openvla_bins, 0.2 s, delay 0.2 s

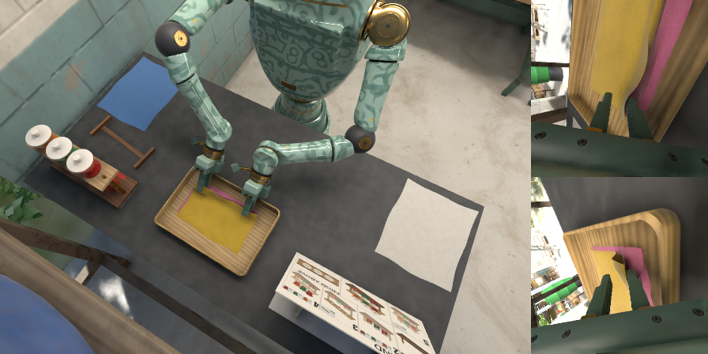R -219 32 1069, -33 85 40, 36 -28 89, 24. L -61 112 1030, -33 86 40, 35 -28 89, 24. Base. Camera 1035, -2 -39 -92

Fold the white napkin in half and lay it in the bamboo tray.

132 120 123 130 128 128 65 131 120 123 128 128 128 65 128 128 128
